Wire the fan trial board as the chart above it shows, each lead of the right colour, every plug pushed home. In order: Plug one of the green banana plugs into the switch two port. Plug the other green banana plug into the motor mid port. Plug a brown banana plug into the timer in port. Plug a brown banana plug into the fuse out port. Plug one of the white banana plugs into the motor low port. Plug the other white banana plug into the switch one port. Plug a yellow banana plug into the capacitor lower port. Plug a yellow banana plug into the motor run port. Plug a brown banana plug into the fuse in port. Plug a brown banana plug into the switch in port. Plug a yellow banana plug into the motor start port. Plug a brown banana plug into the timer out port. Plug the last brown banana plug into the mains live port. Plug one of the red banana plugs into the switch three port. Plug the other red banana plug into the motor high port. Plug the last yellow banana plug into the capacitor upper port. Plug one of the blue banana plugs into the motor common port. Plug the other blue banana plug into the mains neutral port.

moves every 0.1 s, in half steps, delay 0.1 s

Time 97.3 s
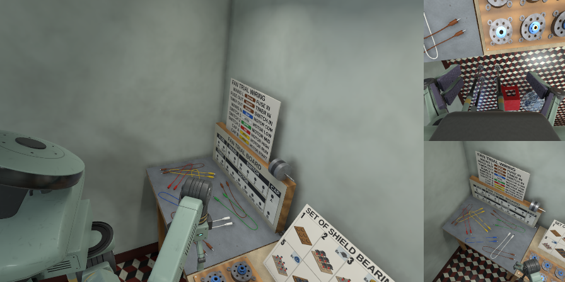C527 R497669382500600500531500405120e467649307

hold
B501502500
B502506502
B504512504
B507517505
B510523506
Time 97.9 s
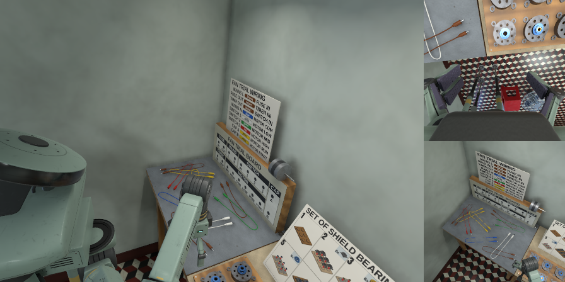C527 R497669387500600500532500405120e468649312

B511529508
B513533510
B514536511
B515539511
B516542511
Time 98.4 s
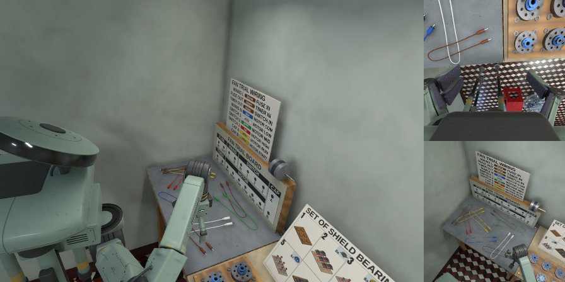C527 R497669411500600500535500406120e471649335

B516542512
B517543513
B516542512
B516541512
B515539511
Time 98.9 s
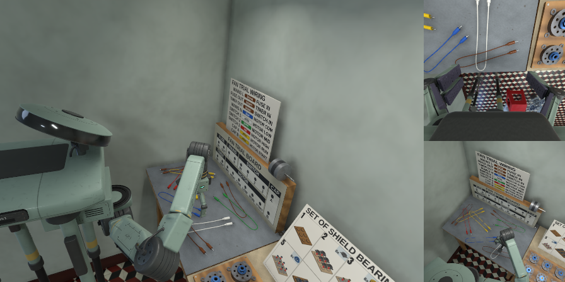C527 R496669442500600500539500408120e473649364

B514535510
B512531509
B510527508
B508522507
B507517505
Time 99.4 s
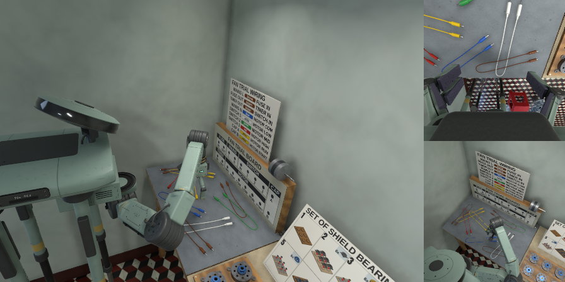C527 R494669462500600500542500409120e473649382

B505511503
hold
hold
hold
hold
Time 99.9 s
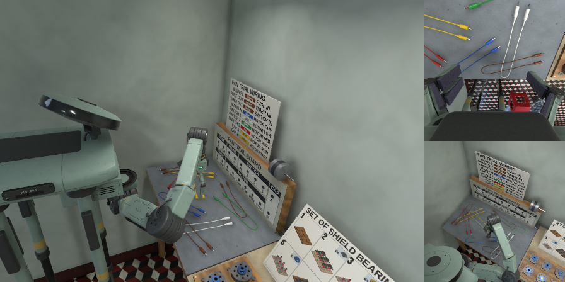C527 R494669466500600500543500410120e474649388

hold
R507500512501500497460e492482503
R517502527502500496460e489464509
R529502550504500491460e506464525
R540502567506500487460e526478538
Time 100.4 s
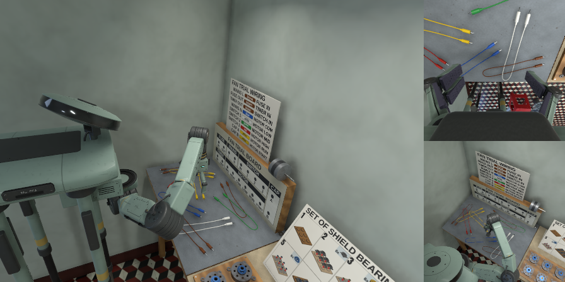C527 R496669470502600501543500410113e472645389

R542504571506502487460e532484544
R536504562505502490460e527488540
R528502549506500491460e521492530
R520500532505500492460
R510500515502500496466
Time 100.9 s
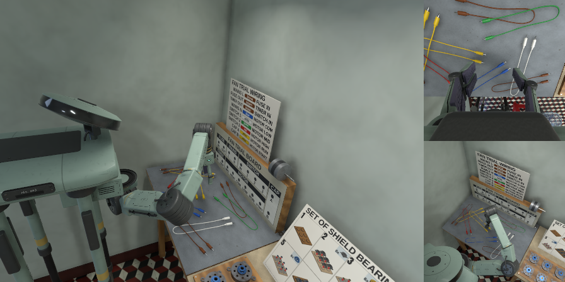C527 R505670486511599505542500409069e479640400

R502500503
hold
hold
hold
hold
R501502502500510500500
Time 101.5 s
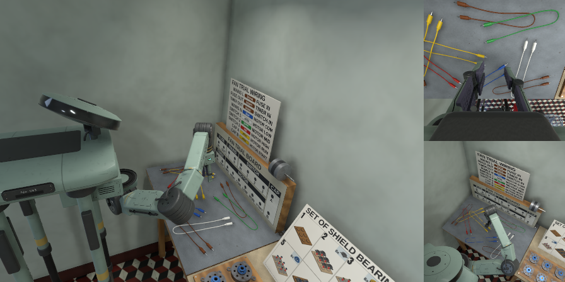C527 R506670487512599506542500409040e480640401

R505504504500520500500
R507506507500538500500
R509506511500554500500
R512508511500566500500e508486524
R513510513500574500500e515492528
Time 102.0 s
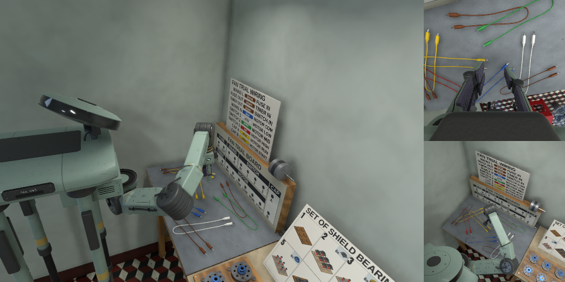C527 R508671489513599501510500401040e480635404

R516512514500576500500e521500530
R514510515499576498500e517496532
R516510514500578500500e522504531
R516510514500578500500e514494529
R516510514500576500500e518502529
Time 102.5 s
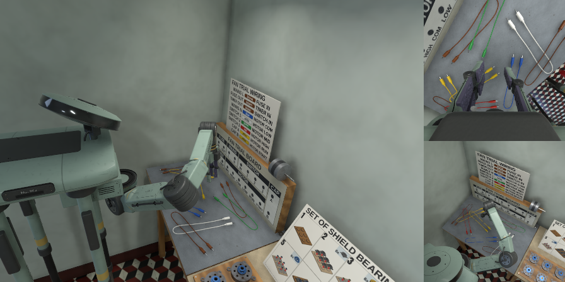C527 R511673492511599493449500414040e484635411

R513510513500576500500e517504527
R516512514502576499500e509494525
R515510512501576497500e510498524
R515510512500576500500e515508524
R517512513500576500500e511502521
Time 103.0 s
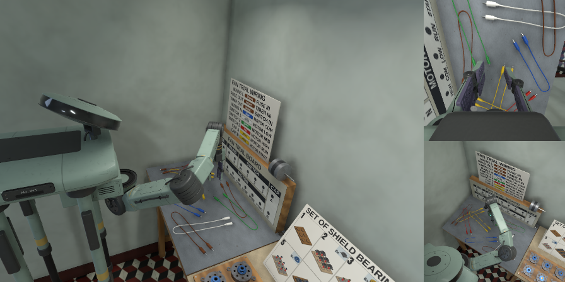C527 R515676496503599487403500474040e488635420

R517512513500576500500e507500519
R515510512502578499500e512510516
R515512512502576499500e510510513
R516510511499578498500e503498512
R515510512499578498500e509510511
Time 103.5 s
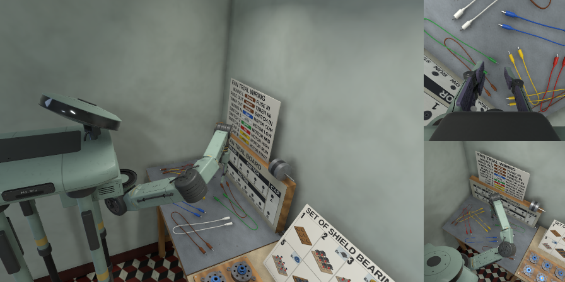C527 R520680499494599488410500543040e491636424

R515510512502578499500e510514505
R516512511502576499500e504506502
R515510512500576500500e501500502
R515510512500576500500e507514500
R515512512500576500500e505512497
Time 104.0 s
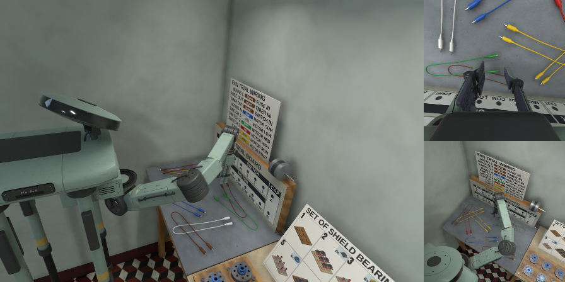C527 R524682503488599495460500592040e493638426

R515512509500578500500e504510495
R515508509499578498500e505514492
R514510510501578497500e504512491
R514514510500576500500e506518491
R514514510500574500500e505514492
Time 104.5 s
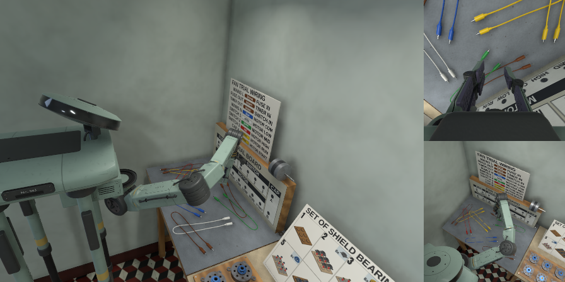C527 R527685505488599503524500597040e493641425

R514518510500572500500e500506493
R511524510500562500500e505518492
R507528507500550500500e507524493
R506530506500532500500e505518492
R502526503499516498500e501508494
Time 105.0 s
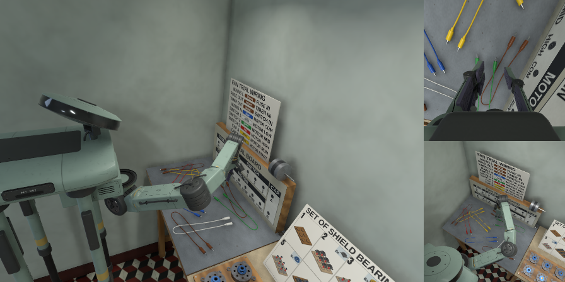C527 R531691508492599509576500565040e495646423

R501516502
R500504500500502500500
hold
hold
R506508491498500497500
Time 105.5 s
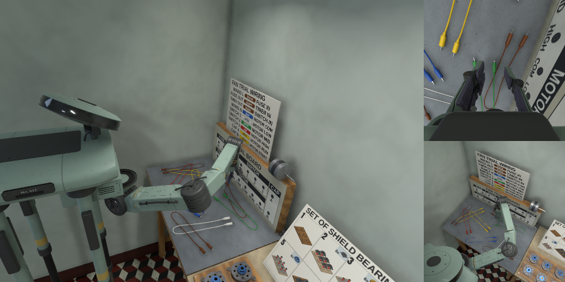C527 R531694508492599509580500561040e495646422

R513516483493502493500
R516532476490502492500
R517546478490502492500
R512556485
R503554493497500499500
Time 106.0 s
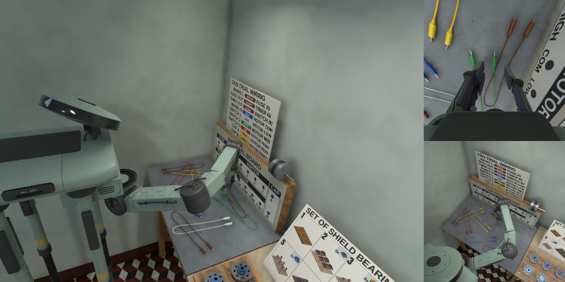C527 R534700504498600504580499560040e495647421

R500542500
R498530501
R500516500
R500508500
R500504500
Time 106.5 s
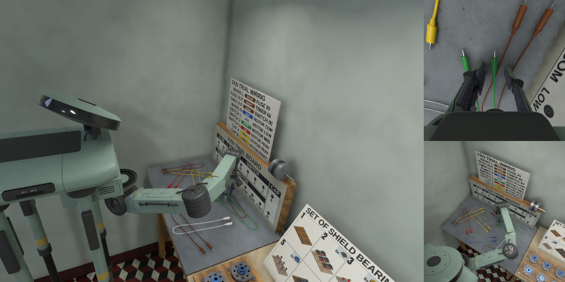C527 R534711503498600502580500560040e496651420

hold
hold
hold
R500500500500500500460
hold
hold
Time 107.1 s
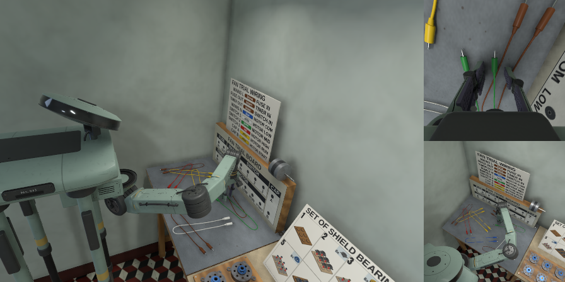C527 R534711503498600503580500560036e496651420

hold
hold
hold
hold
hold
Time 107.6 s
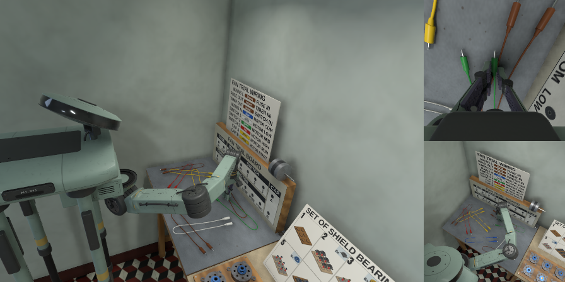C527 R534711503498600503580500560010e496651420

hold
hold
hold
hold
hold
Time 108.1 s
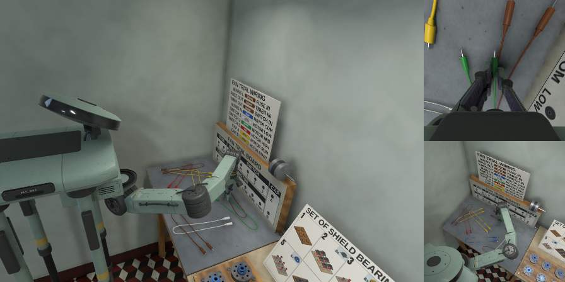C527 R534711503498600503580500560010e496651420

R497482499500498500500
R496464498500494500500
R495440492500476500500
R493426488500456500500
R492432484500438500500
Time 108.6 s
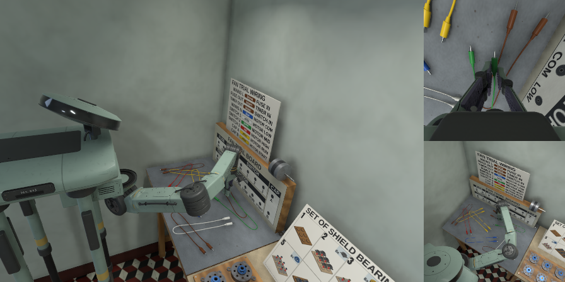C527 R533702502498600503572500569010e495648420

R493450481501426502500
R496468482499422503500e504516495
R497476483499420503500
R499480487499420503500
R502482487500422500500
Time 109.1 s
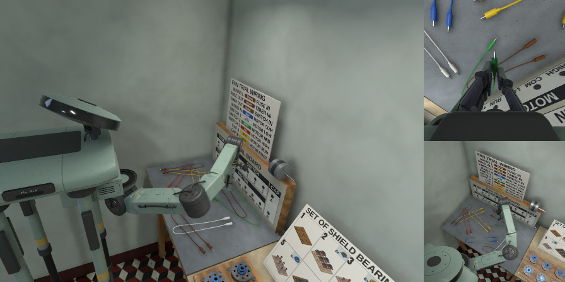C527 R532690497495600500505500600010e495649418

R503482486500422500500
R503482486499422503500
R504484488499420503500e496484505
R504484488498420501500e495480503
R504482488498420501500
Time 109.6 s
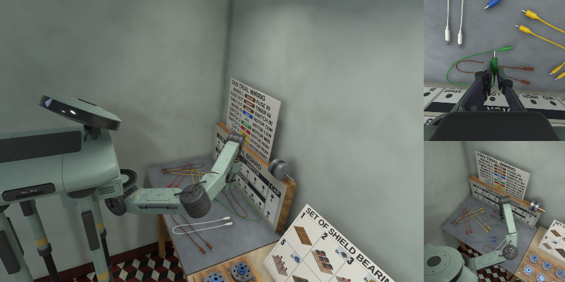C527 R533685494495600496437500578010e495648419

R507484489498422501500e497490502
R507486489498422501500e491480501
R507484489500422500500e494490499
R508486490500422500500
R510486489497420499500
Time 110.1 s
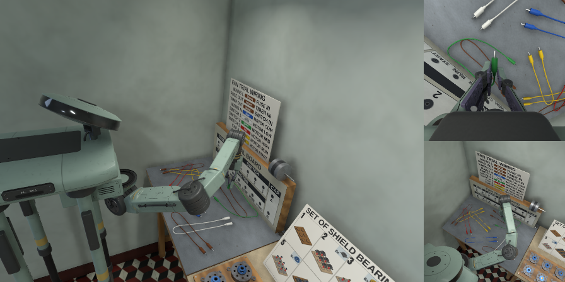C527 R534681491498600493403500523010e494646419

R508486490497422499500e491482496
R510484489497422499500e489480493
R510484489500422500500e496496493
R511486491500422500500e502510492
R511484491499420498500e502512492
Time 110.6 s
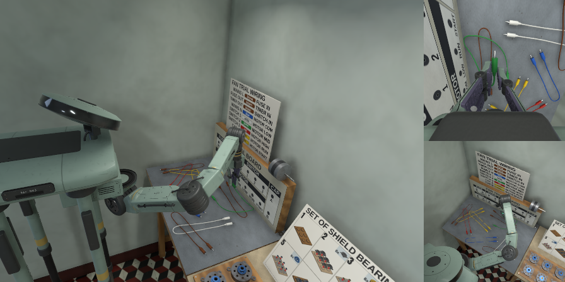C527 R537678488504600493412500453010e493645418

R513484490497422499500e489488490
R513484490497420499500e486484490
R515484490499422498500e494498490
R517484494501422497500
R520484495499422498500
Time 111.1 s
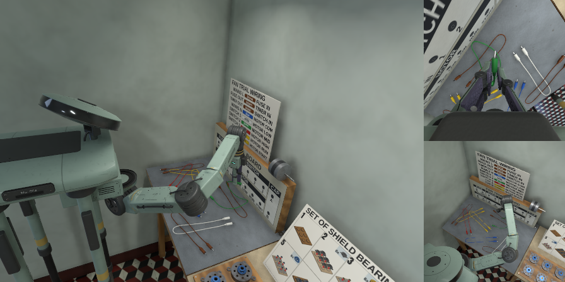C527 R541673486509600497466500406010e491644416

R523486495499422498500
R527488498499424498500e498494501
R531496500499436498500e498490504
R534500505501446497500e506502510
R531508509502464499500e511510514
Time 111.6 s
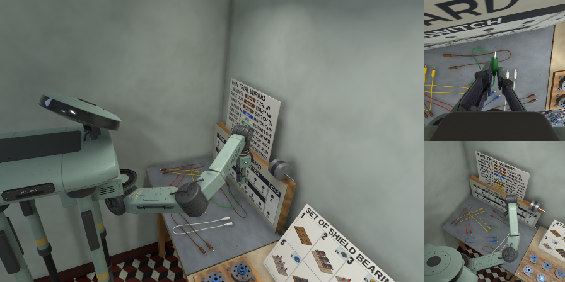C527 R549671485511599503535499406010e493646416

R527510509500482500500
R515508505
hold
hold
hold
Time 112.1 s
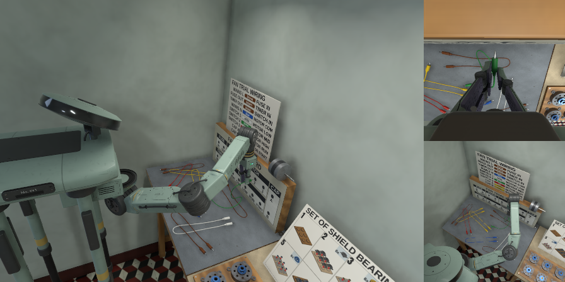C527 R552672486510599504542499409010e494647419

hold
hold
R501500502
R505502504
R509504506
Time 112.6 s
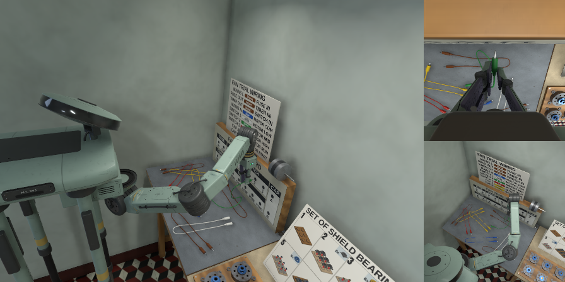C527 R553672487510599504542499409010e494647419

R510504505
R509500504
R510500505
R510500505502498499500
R509500504502498496500
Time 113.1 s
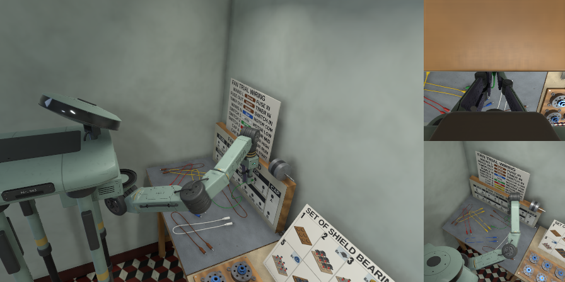C527 R555673488510599505542500409010e495647422

R509500504503500493500
R510498505504500491500
R511496507505500490500
R513496506504500491500
R514498508
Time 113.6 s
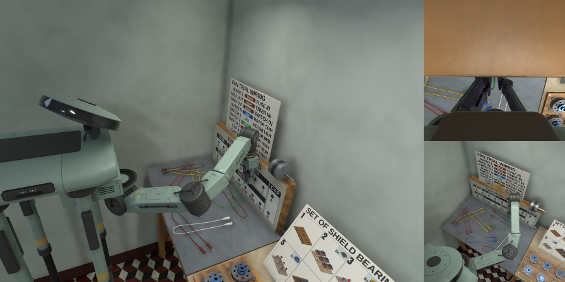C527 R557673489515599507543500410010e495648420

R517498508
R517498508
hold
R510500505504502495500
R508500505
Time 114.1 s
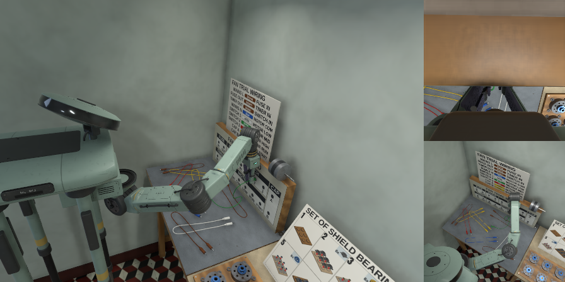C527 R558672489515599506543499410010e495647422

R504500502
R501500502
R498500501
hold
hold
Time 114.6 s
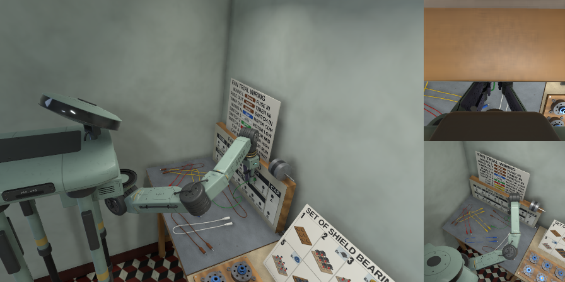C527 R558673489517598508542500409010e495648420

R500500500500500500515
hold
hold
hold
hold
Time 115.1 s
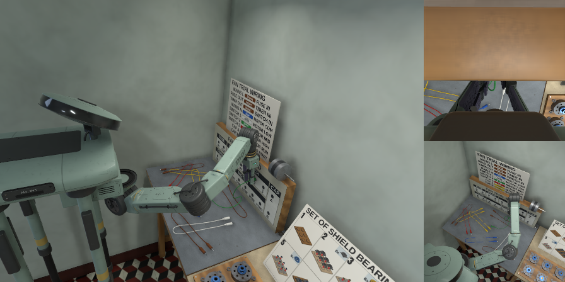C527 R558673489517598508542500409025e495648420

hold
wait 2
R491486496500502500515
R481470493500508500500
R468456494500528500500
R458456498500550500500
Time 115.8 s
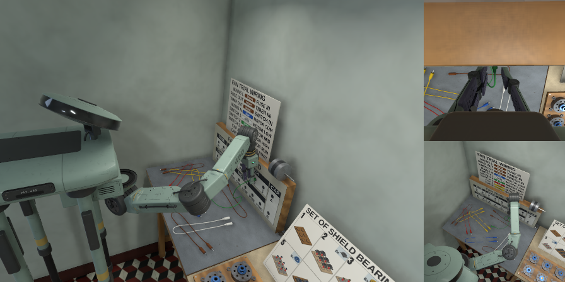C527 R556670488517598507540500408032e494646419

R459468502498564501500
R464482506499574503500
R470496509501578502500
R473504510501580502500
R474506511501578502500
